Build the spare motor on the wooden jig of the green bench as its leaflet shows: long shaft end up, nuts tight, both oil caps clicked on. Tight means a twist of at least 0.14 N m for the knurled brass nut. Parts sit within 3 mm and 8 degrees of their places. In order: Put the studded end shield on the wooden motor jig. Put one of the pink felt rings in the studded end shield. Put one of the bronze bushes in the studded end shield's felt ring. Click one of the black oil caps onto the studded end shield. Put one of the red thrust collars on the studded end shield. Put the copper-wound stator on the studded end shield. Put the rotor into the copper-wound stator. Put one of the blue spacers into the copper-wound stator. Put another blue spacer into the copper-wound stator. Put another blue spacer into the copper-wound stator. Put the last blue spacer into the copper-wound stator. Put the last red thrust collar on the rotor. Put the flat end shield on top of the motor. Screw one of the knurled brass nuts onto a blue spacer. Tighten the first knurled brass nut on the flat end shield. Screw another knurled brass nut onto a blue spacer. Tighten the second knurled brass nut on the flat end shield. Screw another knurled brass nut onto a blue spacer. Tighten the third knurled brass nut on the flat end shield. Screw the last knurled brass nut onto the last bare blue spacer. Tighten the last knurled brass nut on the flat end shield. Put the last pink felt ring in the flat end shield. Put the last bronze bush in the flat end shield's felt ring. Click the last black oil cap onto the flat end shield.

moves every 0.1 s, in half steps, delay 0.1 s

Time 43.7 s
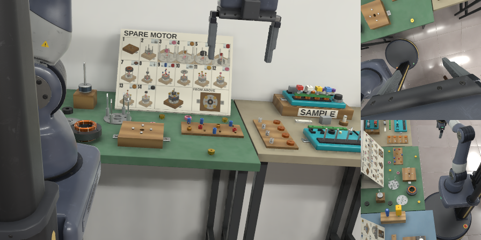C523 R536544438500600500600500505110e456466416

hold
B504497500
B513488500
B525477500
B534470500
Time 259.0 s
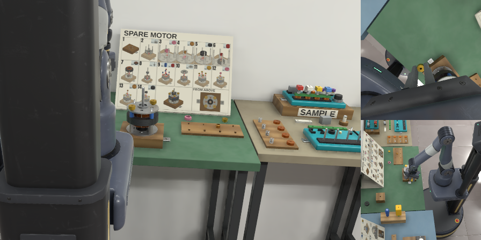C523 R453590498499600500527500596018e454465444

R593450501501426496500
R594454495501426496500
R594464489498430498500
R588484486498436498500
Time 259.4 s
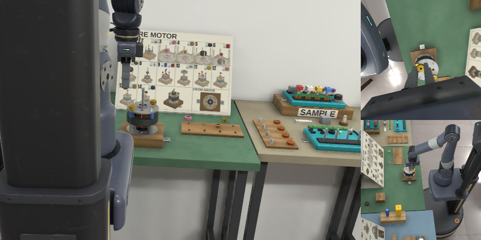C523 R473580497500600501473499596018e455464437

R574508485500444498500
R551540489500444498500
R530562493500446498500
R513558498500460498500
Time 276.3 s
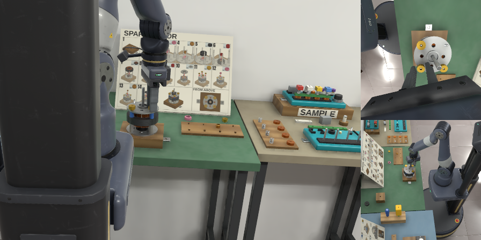C523 R488597494500600500457500591026e465467453

R500500500500496500500
R500500500
hold
hold
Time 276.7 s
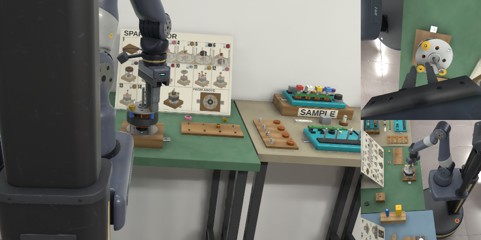C523 R487597494501600500454500589026e465467453

hold
R500500500500500500474
hold
hold
hold
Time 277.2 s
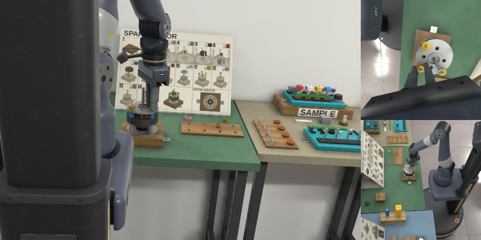C523 R487597494501600500454500589018e465467453

R500500500500524500500
R500500500502566500500
R500500500502594500500
R500500500500602500500
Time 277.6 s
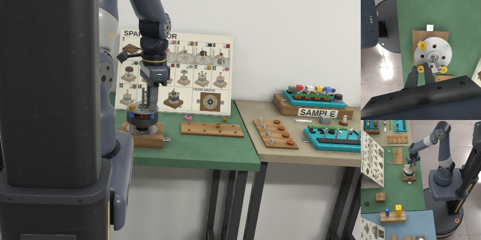C523 R487597494501600500484500599018e465467453

R500500500500602500500
R500500500500606500500
R500500500500606500500
R500500500500604500500
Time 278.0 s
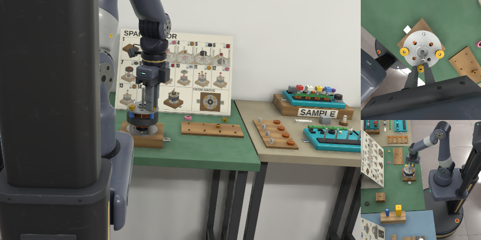C523 R487597494501600500559499581018e465467453

R500500500500602500500
R500500498500602500500
R500500498500604500500
R500500498500604500500
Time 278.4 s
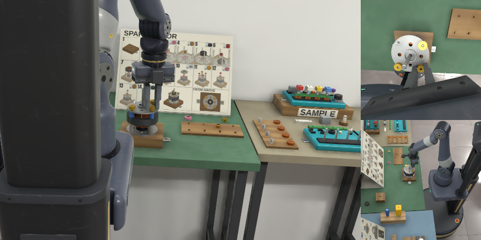C523 R488597494500600500599500517018e465467453

R500500498500604500500
R500500498500604500500
R500500500500606500500
R500500500500602500500
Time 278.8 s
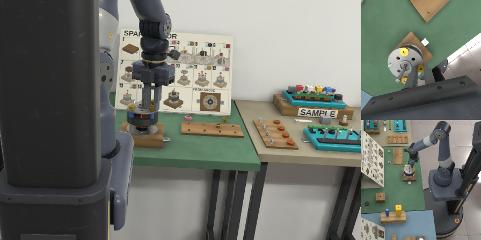C523 R488597494500600500581500442018e465467453

R500500500500604500500
R500500500500606500500
R500500500500604500500
R500500500500604500500
